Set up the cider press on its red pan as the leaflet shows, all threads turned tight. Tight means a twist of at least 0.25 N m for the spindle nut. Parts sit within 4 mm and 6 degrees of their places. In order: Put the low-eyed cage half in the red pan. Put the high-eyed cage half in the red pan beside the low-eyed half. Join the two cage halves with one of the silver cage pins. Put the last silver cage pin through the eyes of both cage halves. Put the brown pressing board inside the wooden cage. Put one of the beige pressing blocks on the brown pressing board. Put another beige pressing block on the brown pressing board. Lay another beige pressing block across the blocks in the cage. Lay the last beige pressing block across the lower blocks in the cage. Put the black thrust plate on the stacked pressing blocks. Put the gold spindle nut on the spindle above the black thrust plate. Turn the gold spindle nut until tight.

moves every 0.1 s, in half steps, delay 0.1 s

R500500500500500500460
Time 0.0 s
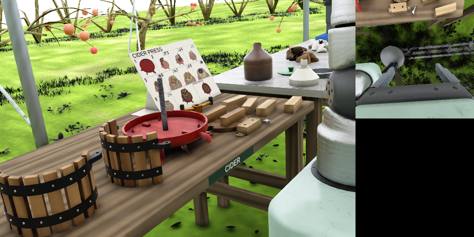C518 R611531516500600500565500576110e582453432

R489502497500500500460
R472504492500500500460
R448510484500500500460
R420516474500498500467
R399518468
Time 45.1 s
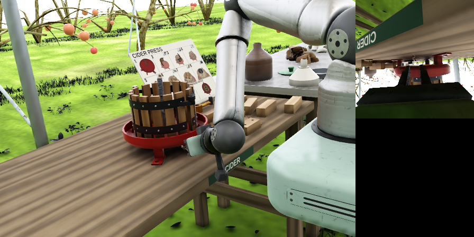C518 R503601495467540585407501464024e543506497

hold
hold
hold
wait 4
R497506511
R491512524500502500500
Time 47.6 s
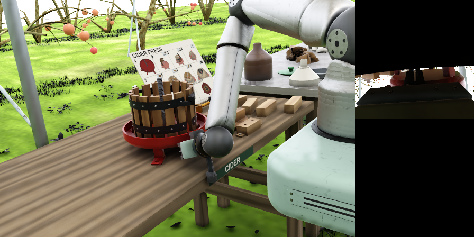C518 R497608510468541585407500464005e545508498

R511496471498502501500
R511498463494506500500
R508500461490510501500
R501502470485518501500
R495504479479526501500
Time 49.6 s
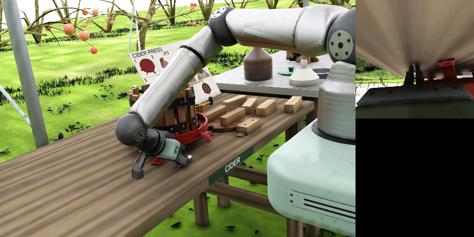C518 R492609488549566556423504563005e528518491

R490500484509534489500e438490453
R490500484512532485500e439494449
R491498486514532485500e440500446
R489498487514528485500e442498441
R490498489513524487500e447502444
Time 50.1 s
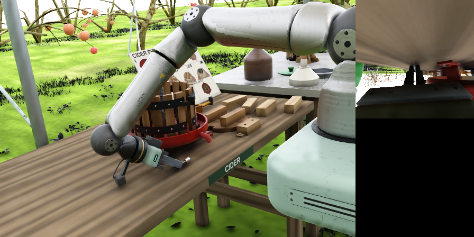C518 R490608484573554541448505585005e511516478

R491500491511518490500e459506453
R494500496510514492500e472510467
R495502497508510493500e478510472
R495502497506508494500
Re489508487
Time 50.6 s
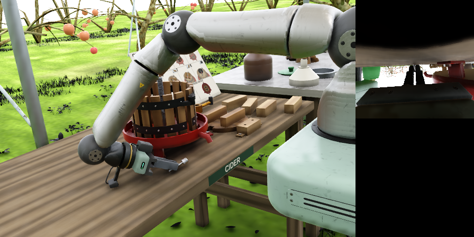C518 R488608481584543532464501593005e501518466

R500502500502502499500e492498488
R501502502502500499500e492498490
R501502502502500499513
hold
hold
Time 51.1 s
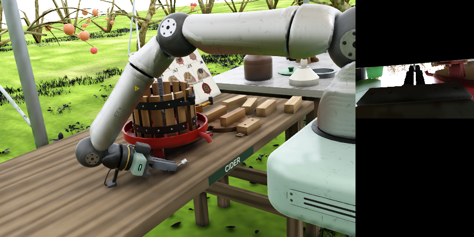C518 R487608480586541530467500594012e499518463

R501500502500498500500
R501500502
hold
hold
hold
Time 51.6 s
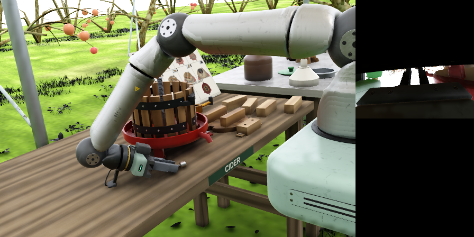C518 R487608481586541531466500594018e499518463

R486492496e488496483
R472480491e478488465
R468454487e477462455
R476426491e481432449
R486400496e487406441
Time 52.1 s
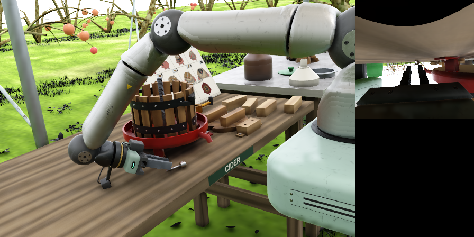C518 R483603479586541531466500594018e495514457

R495384497e499396448
R499378498e515404470
R500380500e519412468
R501390502e519424468
R500406500
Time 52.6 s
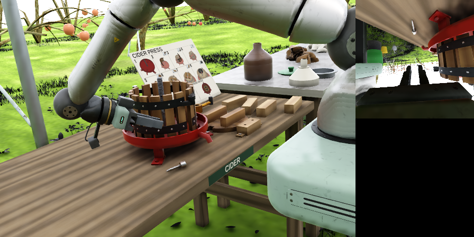C518 R481572478586541531466500594018e497487445

R500432500
R500458500
R500480500
hold
R500500500
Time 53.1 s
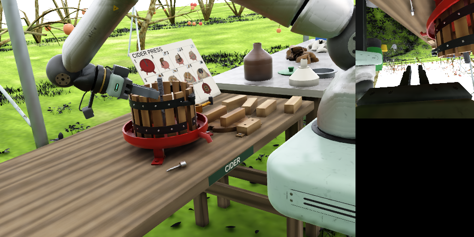C518 R481555478586541531466500594018e501477441

hold
hold
B500495500
B500486500
B500476500
B500467500
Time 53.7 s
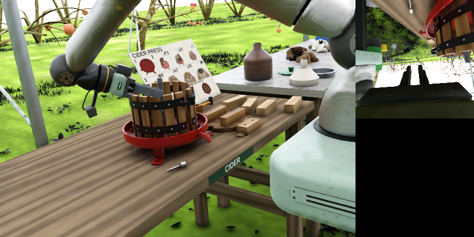C518 R484555481586541531466500594018e503477443

B500459500
B501452500
B501446500
B500441500
B500437501
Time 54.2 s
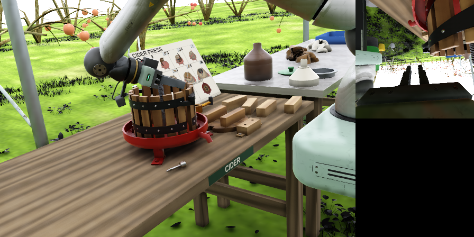C518 R500555501586541531466500594018e518477462

B500435501
B500434500
B501434500
B501435500
B500439500
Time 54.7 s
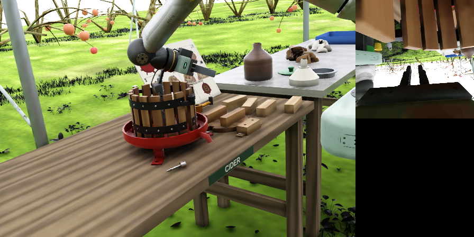C518 R524555529586541531466500594018e541477490

B500444500
B500449500
B500456500
B500464500
B500472500
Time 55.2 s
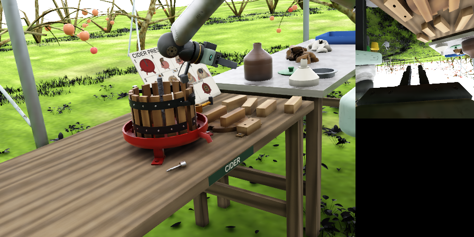C518 R543555551586541531466500594018e561477513

B500481500
B500491500
hold
hold
hold
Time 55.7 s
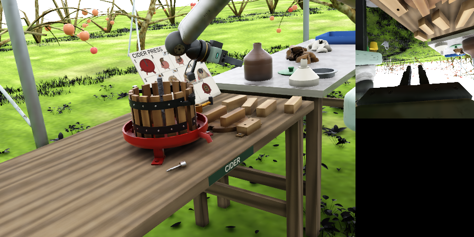C518 R547555556586541531466500594018e567477520

hold
R499500498498500501518
R496500493491496503500
R493502485480492504500
R487504475465484508500
R480504467453476511500
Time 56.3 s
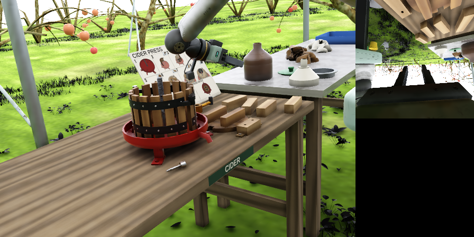C518 R546555555584545531463506593036e568475520

R477502457446468516500
R474502454442464517500
R474504454444460517500
R472504454447458518500
R471502453449454519500
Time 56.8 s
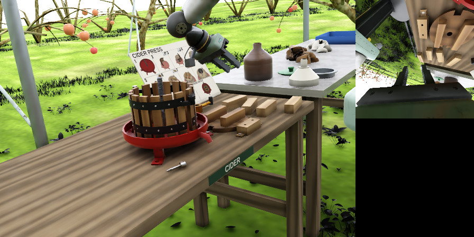C518 R539556542565572525431542558036e578464523

R472502454453452522500
R471502453455450523500
R471502453460446524500
R471504453464444525500
R471508453467444526500e534486525
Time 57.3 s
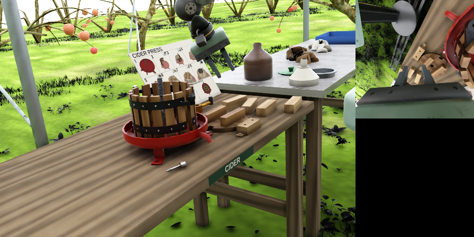C518 R532557530540590516408540505036e586458525

R470518453469442527500
R470528453474440530500
R470540453479440530500
R471548453483440531500
R470554453486438534500
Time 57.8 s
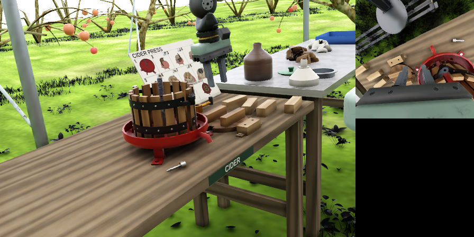C518 R523563517508600504417509445036e593456532

R470554453491438535500
R470554455496440537500
R470554453498440539500
R470552453503442539500
R471550457507446540500
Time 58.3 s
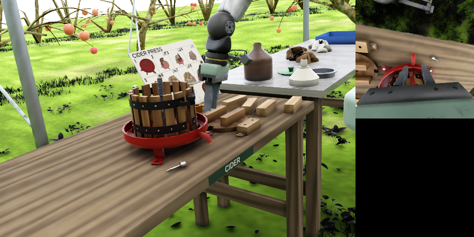C518 R514579502472596491470482406036e589462536

R480536465506460532500
R494526477506474517500e475498462
R495518485504480513500e495538548
R488516489505482515500e505560585
R485512488506484517500e504562575
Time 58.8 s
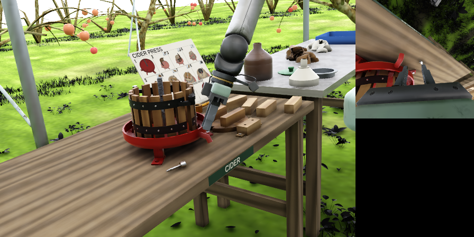C518 R510588494457589484504484401036e583464532

R485514482506482517500e501566565
R485522480508476523500
R484528476511472526500
R484520478510476522500
R490512484507484515500
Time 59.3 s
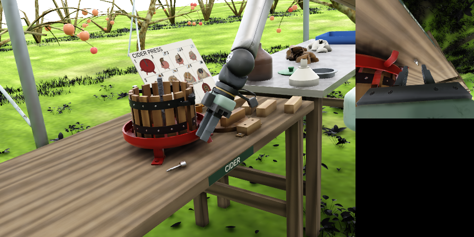C518 R506593489444580480526494404036e583484550

R496508493503492509500
R499504496
R499502498501498502500
hold
hold
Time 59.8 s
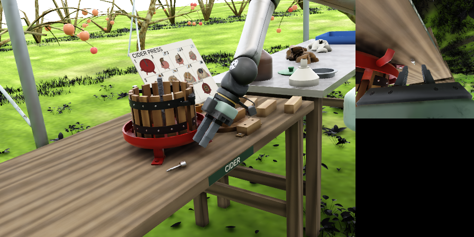C518 R505595487439576478534500406036e583491554

hold
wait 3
R500500500500508500489
R497500499500516500500
R496500495499524498500
R494500494499526498500
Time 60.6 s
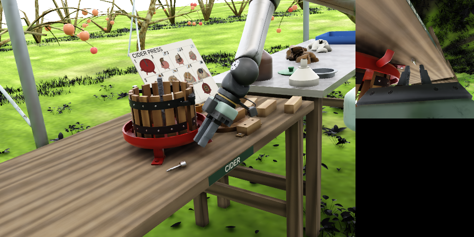C518 R504595487438576483527500404025e581493553

R496500495500522500500
R497500499501514502500
R499500498501508502500
hold
hold
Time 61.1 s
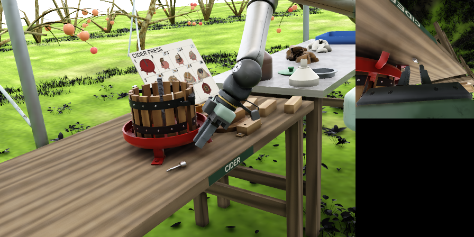C518 R504595486436576492512500401025e579495551

hold
hold
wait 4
R491510499
R480522498500498500500
R472534497
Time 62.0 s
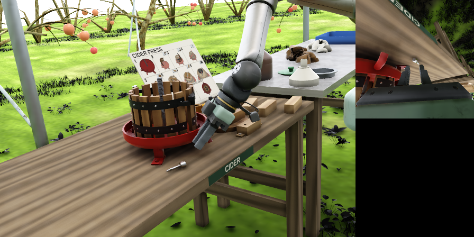C518 R502597486436576492512500401025e578496551

R467540496500498500500
R468538494
R473534496
R478526497
R483520499
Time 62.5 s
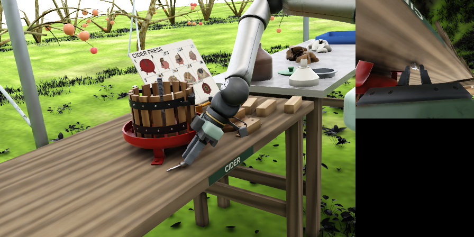C518 R494607484436576491513500401025e572505548

R491510499
hold
hold
R500500500500500500475
hold
hold
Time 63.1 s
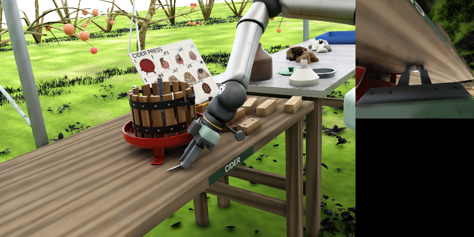C518 R492609484436576491513500401024e571508547

hold
hold
hold
R500480500
R500460500
R500458500
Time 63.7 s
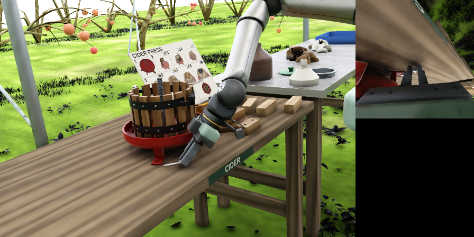C518 R492604484436576492513500401014e571503547

R500464500
R500476500
R500488500
hold
R500498500
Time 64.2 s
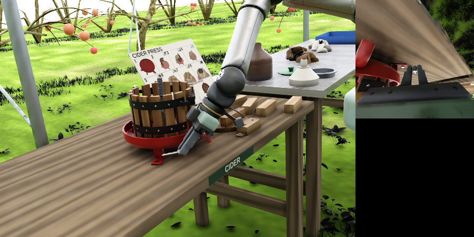C518 R492599484436576491513500401014e573498546

hold
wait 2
R503488503507492496500
R504474507515484489500
R508456512522476484500
R512444517528468478500e512372410
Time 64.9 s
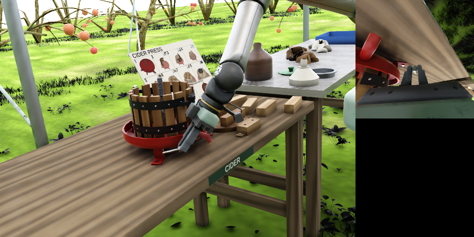C518 R493596485440579492519505402014e573491542

R512440517528466478500
R507442515523468482500
R507446515520470483500e523466492
R511446515520466478500
R515438518521458474500
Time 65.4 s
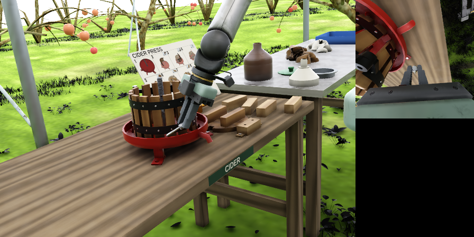C518 R496580489456590497550521416014e578466526

R516428518522452472500
R518422521523446469500
R516422524526440470500
R513436527529438480500
R510452530532438489500
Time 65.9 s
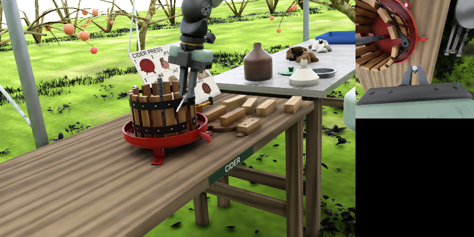C518 R500560495482598503587518454014e583466534

R506470532537440498500
R504484530542442505500
R503490528544444506500
R503490528546446504500
R503490528549448501500
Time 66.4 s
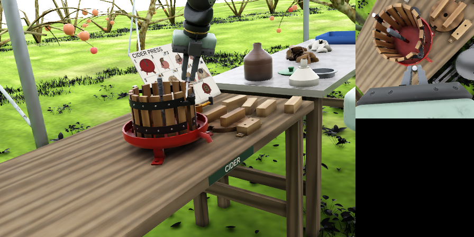C518 R502552503475593528596521515014e586459530

R504488526547452497500
R503490522543462496500
R502492518535470497500e499494485
R502494512524480496500
R501496510516488497500
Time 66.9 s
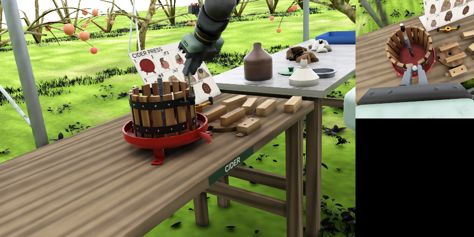C518 R503549510459576551579502561014e588454523

R501498504508494499500
R501500502504498499500
hold
hold
hold
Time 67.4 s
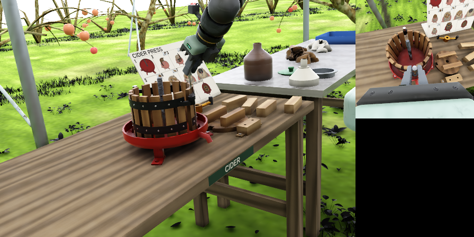C518 R503549511458573554577497564014e588454522

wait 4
R503508495499498503500
R504518492
R503518495
R499514498
R497510505
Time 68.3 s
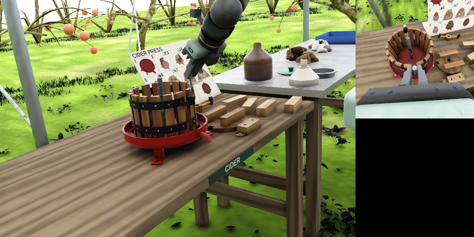C518 R503552510457573553576498565014e587455522

R494510508
R496510506
R500510500
R502514499
R504518499
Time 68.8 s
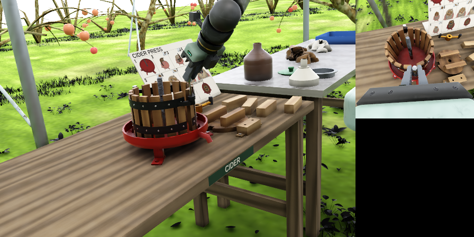C518 R502553511456572554576498564014e586456523

R504522499
R502524499
R502522499
R502520499
hold
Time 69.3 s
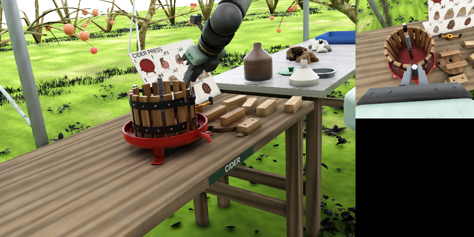C518 R502555511456572554576498564015e585457523

hold
R504518501
hold
hold
R502502499
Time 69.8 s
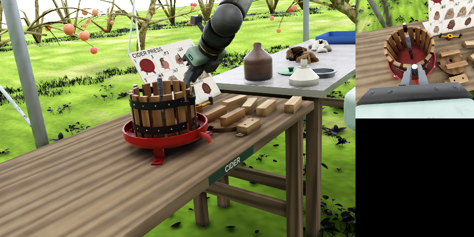C518 R503556511456571554576499565015e584457523

R502486499
R501468497
R499460498498502501500e519482500
R499474496495504504500e514490504
R497492492488508508500
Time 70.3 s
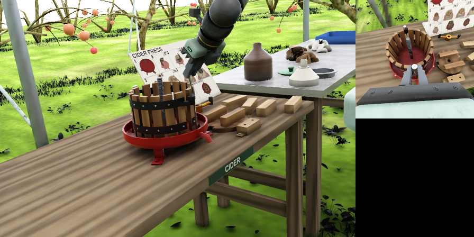C518 R503549511457573553577499564015e588454523

R494510483474518517500
R492524475461528523500
R492534469450536527500
R490538463444540527500e495524535
R489540461439542527500e492530540
